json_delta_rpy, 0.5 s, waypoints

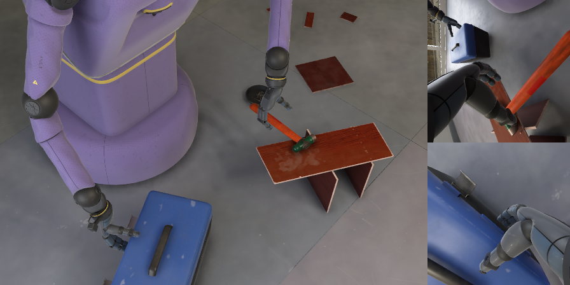R 467 -363 158, 78 42 -47, -41 -22 -89, 83, tips 17 -11 104, 26 92 106, 7 92 106. L 532 241 266, 51 25 -82, 15 91 37, 75, tips 17 5 106, 26 -85 107, 7 -85 107. Camera 1211 -840 1622, -43 48 -76, 74 68 2

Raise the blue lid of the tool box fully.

{"right": {"position": {"x": 12.2, "y": 6.2, "z": 1.5}, "rotation": {"roll": -0.1, "pitch": -0.1, "yaw": -0.5}, "thumb": {"thumb_x": 0.0, "thumb_y": -0.7, "thumb_z": -0.4}, "index": {"index_x": 0.0, "index_y": -0.3, "index_z": 0.4}, "middle": {"middle_x": 0.0, "middle_y": 0.1, "middle_z": -0.1}}, "left": {"position": {"x": -0.7, "y": 0.5, "z": -0.9}, "rotation": {"roll": -0.1, "pitch": -0.3, "yaw": 0.5}, "thumb": {"thumb_x": 0.0, "thumb_y": -0.3, "thumb_z": 0.3}, "index": {"index_x": 0.0, "index_y": 0.7, "index_z": -0.2}, "middle": {"middle_x": 0.0, "middle_y": -1.3, "middle_z": -0.2}}}
